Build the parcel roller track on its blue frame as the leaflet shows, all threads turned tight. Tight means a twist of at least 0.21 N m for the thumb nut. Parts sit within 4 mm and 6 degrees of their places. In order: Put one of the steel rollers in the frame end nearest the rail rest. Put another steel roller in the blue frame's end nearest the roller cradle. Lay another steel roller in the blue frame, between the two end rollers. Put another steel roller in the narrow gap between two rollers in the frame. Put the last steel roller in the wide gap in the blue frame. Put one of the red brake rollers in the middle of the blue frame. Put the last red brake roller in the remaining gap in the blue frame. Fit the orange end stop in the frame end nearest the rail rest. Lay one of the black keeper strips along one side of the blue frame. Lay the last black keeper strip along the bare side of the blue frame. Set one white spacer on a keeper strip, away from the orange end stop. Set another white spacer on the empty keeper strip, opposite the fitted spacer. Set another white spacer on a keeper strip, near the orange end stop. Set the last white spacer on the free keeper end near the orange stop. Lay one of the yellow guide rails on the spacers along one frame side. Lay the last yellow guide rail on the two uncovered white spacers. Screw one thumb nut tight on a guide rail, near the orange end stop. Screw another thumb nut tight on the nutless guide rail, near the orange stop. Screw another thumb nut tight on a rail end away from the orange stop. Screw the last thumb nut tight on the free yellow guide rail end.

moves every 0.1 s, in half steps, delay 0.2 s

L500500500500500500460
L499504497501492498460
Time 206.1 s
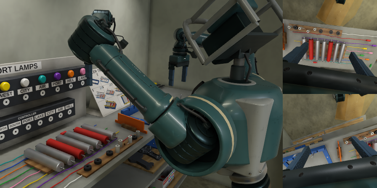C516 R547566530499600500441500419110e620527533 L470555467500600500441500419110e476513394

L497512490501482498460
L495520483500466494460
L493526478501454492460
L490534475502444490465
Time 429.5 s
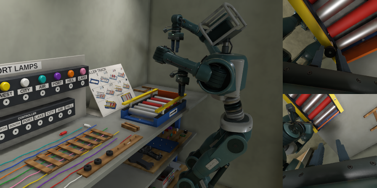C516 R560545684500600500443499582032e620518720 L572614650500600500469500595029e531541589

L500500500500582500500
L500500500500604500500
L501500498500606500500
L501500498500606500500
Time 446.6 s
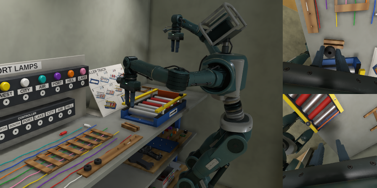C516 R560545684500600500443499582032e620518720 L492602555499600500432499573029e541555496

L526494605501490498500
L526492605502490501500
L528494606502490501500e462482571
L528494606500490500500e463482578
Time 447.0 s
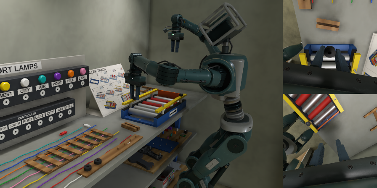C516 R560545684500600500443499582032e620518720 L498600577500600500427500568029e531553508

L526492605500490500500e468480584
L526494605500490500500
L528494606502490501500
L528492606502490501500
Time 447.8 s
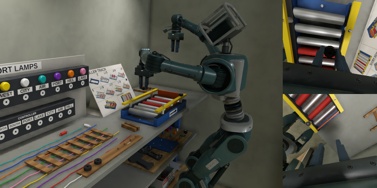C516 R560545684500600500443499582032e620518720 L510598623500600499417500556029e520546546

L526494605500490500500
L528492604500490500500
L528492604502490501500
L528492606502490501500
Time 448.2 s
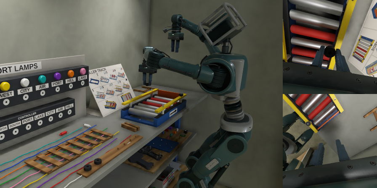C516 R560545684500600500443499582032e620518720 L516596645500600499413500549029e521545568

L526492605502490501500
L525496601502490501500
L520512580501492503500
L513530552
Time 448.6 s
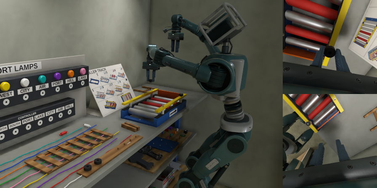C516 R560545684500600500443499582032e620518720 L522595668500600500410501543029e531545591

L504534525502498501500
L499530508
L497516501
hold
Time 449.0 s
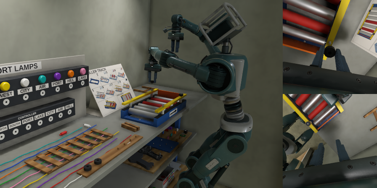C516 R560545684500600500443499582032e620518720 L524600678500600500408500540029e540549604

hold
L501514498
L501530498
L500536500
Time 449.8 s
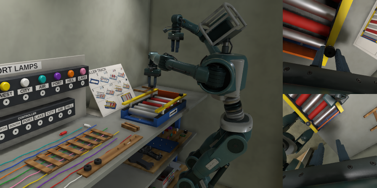C516 R560545684500600500443499582032e620518720 L524609677500600500408500540029e539554604

hold
L500500500
L500502500
L500506500
L500510500
L500512500
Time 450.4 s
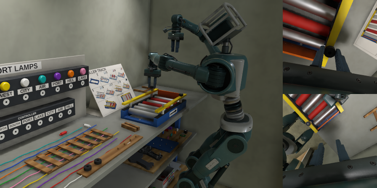C516 R560545684500600500443499582032e620518720 L524610678500600500408500540029e539554604

L500512500
L500512500
L500512500
L500510500
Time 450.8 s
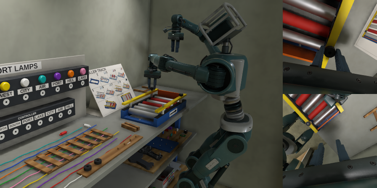C516 R560545684500600500443499582032e620518720 L524612678500600500408500540029e539555604

L500500500
hold
hold
hold
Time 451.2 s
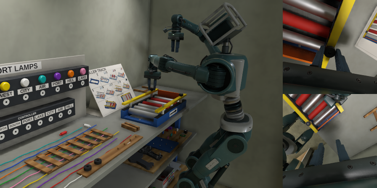C516 R560545684500600500443499582032e620518720 L524613678500600500408500540029e539556604

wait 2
L500500500500508500500
L500500500500544500500
L500500500500582500500
L500500500500600500500
L500500500500606500500
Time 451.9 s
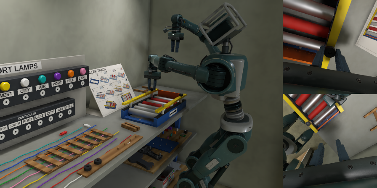C516 R560545684500600500443499582032e620518720 L524613678500600500414500552029e538556603

L500500500500606500500
L500500500500604500500
L500500500500604500500
L500500500500606500500
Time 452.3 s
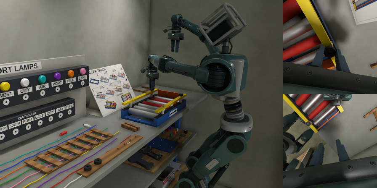C516 R560545684500600500443499582032e620518720 L524613678500600500474500596029e539557604

L501500498500606500500
L501500498500606500500
L501500498500606500500
L501500498500606500500
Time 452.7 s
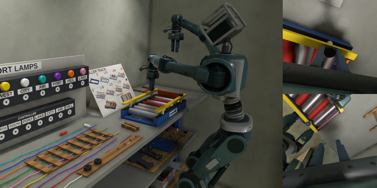C516 R560545684500600500443499582032e620518720 L524613678500600500548500587029e539557604

L501500498500606500500
L499500497500606500500
L499500497500606500500
L499500497500604500500
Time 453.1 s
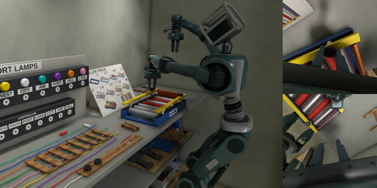C516 R560545684500600500443499582032e620518720 L524613678500600500596500528029e539558604

L499500497500606500500
L499500497500606500500
L499500497500606500500
L497500497500606500500
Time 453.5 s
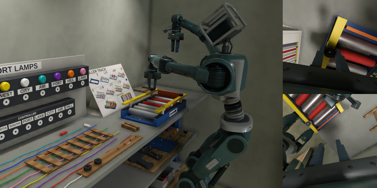C516 R560545684500600500443499582032e620518720 L525613678500600500588500452029e539558604

L497500497500606500500
L497500497500606500500
L496500499500606500500
L496500499500604500500
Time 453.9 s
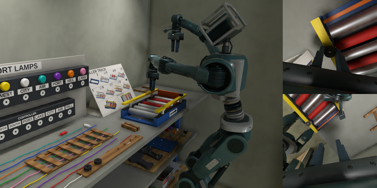C516 R560545684499600500443499582032e620518720 L525613678500600500529500404029e538558604

L496500499500604500500
L496500499500606500500
L498500499500606500500
L498500499500598500500
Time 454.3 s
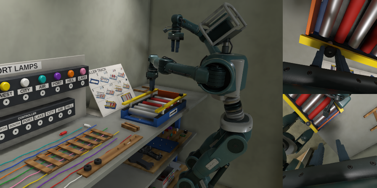C516 R560545684499600500443499582032e620518720 L525613678500600500453500412029e538559604

L498500499500562500500
hold
hold
L498500499500500500500
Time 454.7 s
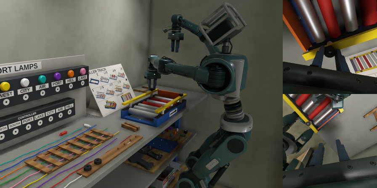C516 R560545684499600500443499582032e620518720 L524613678500600500409500458029e538559603

L498500499500500500510
L498500499500498500507
L500500500500490500500
L502500501500454500500
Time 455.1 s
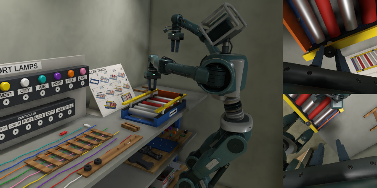C516 R560545684499600500443499582032e620518720 L524613678500600500409500460034e538559603

L502500501500416500500
L500500500500398500500
L500500500500394500500
L500500500500394500500
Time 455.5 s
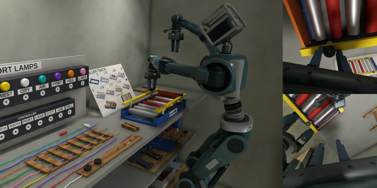C516 R560545684500600500443499582032e620518720 L524613678500600500426500432036e538559603

L500500500500394500500
L500500500500396500500
L499500502500396500500
L499500502500394500500
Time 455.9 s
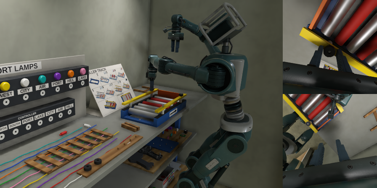C516 R560545684500600500443499582032e620518720 L524613677500600500495500400036e538558604

L500500500500394500500
L500500500500394500500
L500500500500394500500
L500500500499396502500
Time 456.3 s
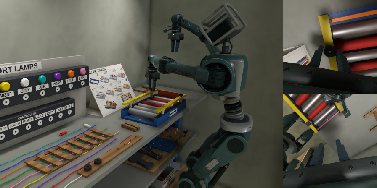C516 R560545684500600500443499582032e620518720 L524613678500600500567500425036e539558604

L500500500499396502500
L500500500500394500500
L500500500500394500500
L500500500500394500500
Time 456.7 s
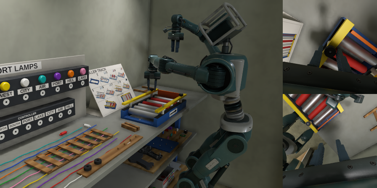C516 R560545684500600500443499582032e620518720 L524613678500600499600500493036e539558604

L500500500502394501500
L500500500502394501500
L500500500500396500500
L500500500498396499500
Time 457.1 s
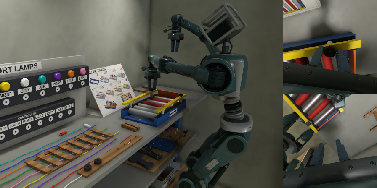C516 R560545684500600500443499582032e620518720 L524613678500600500575500566036e539557604

L500500500500394500500
L500500500500394500500
L501500498500394500500
L502500501500396500500
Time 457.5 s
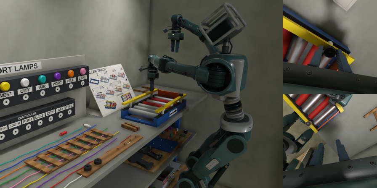C516 R560545684500600500443499582032e620518720 L524613678500600500508500600036e539557604

L500500500500402500479
L500500500500436500500
L500500500500480500500
L500500500500536500500
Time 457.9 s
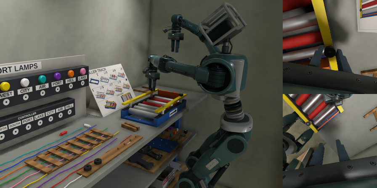C516 R560545684500600500443499582032e620518720 L524613678500600500437500577032e538556604

L500500500500582500500
L500500500500604500500
L500500500500606500500
L501500498500606500500
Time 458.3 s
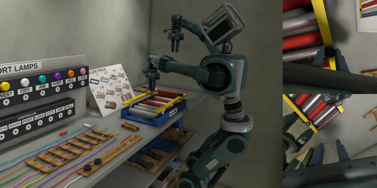C516 R560545684500600500443499582032e620518720 L524613678500600500452500588027e538557604

L501500498500606500500
L501500498498606499500
L501500498500606500500
L501500498500606500500
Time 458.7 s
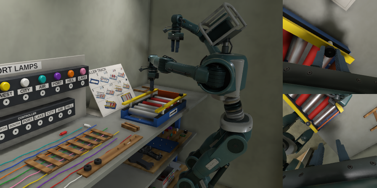C516 R560545684500600500443499582032e620518720 L524613678500600500528500596027e538557604

L501500498500606500500
L501500498500606500500
L501500498500606500500
L499500497500606500500
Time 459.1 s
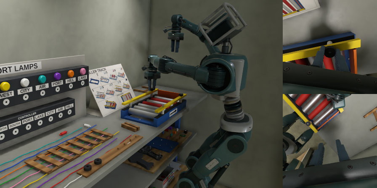C516 R560545684500600500443499582032e620518720 L524613678500600500588500548027e539558604

L499500497500606500500
L499500497500606500500
L499500497498606499500
L499500497498606499500
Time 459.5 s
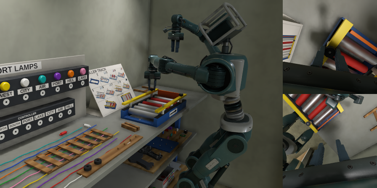C516 R560545684500600500443499582032e620518720 L524613678500600500596500472027e539558604

L499500497498606499500
L499500497498606499500
L499500497500606500500
L499500497500606500500
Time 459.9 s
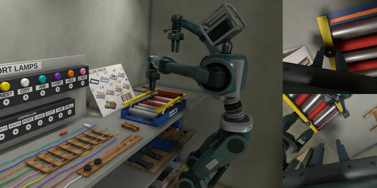C516 R560545684499600500443499582032e620518720 L525614678500600500548500412027e539558604

L499500497498606499500
L498500499500606500500
L498500499500606500500
L498500499500606500500
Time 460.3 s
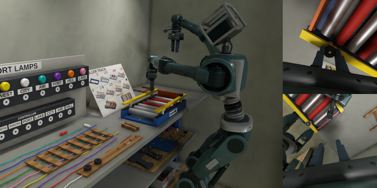C516 R560545684499600500443499582032e620518720 L525614678500600500472500404027e538559604

L498500499500600500500
L498500499499564502500
hold
hold
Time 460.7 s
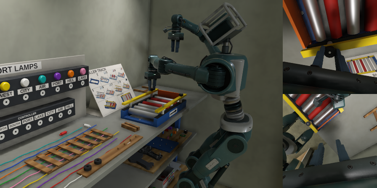C516 R560545684499600500443499582032e620518720 L524614678500600500413500451027e538559603

hold
L498500499500498500510
L498500499500488500509
L498500499500452500500
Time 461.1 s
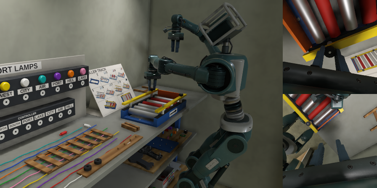C516 R560545684499600500443499582032e620518720 L524614678500600500408500460027e538559603

L502500501500416500500
L502500501500400500500
L502500501500396500500
L502500501500394500500
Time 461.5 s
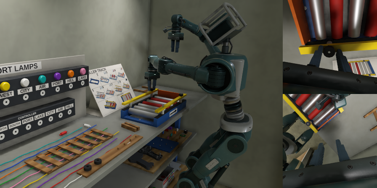C516 R560545684500600500443499582032e620518720 L524614678500600500433500426036e538559603

L502500501500394500500
L500500500500396500500
L500500500500396500500
L500500500500394500500
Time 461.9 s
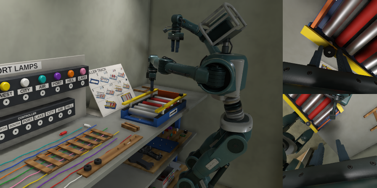C516 R560545684500600500443499582032e620518720 L524614678500600500504500400036e538559603

L500498500500394500500
L500498500500394500500
L500500500500394500500
L500500500500394500500
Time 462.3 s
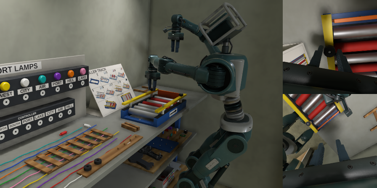C516 R560545684500600500443499582032e620518720 L524613678500600500573500432036e538558604

L500500500500396500500
L500500500500396500500
L498500499500394500500
L498500499499394502500
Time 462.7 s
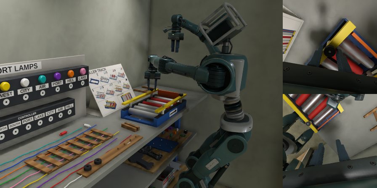C516 R560545684500600500443499582032e620518720 L525614678500600500600500503036e538558604

L500500500499394502500
L501500503500396500500
L500500500500394500500
L500500500500394500500
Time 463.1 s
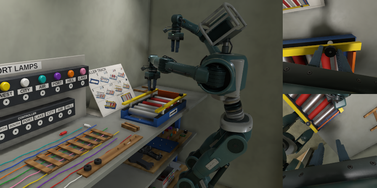C516 R560545684500600500443499582032e620518720 L524614678500600500569500573036e539557604

L500500500500396500500
L500500500500396500500
L500500500500394500500
L500500500500394500500
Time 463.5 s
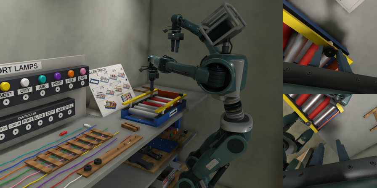C516 R560545684500600500443499582032e620518720 L524614678500600500498500600036e539557604

L500500500500394500500
L500500500500394500500
L500500500500400500479
L500500500500436500500
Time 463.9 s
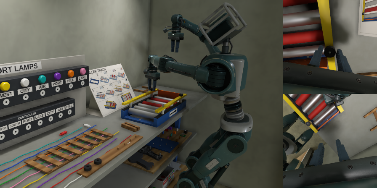C516 R560545684500600500443499582032e620518720 L524614678500600500428500570036e539556604

L500500500500480500500
L500500500500538500500
L500500500500582500500
L500500500500602500500
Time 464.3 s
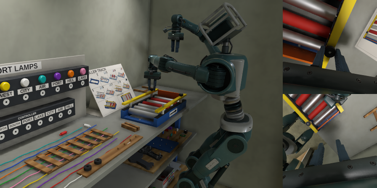C516 R560545684500600500443499582032e620518720 L524614678500600500409500542027e539556604

L500500500500606500500
L500500500500606500500
L500500500500608500500
L501500498500608500500
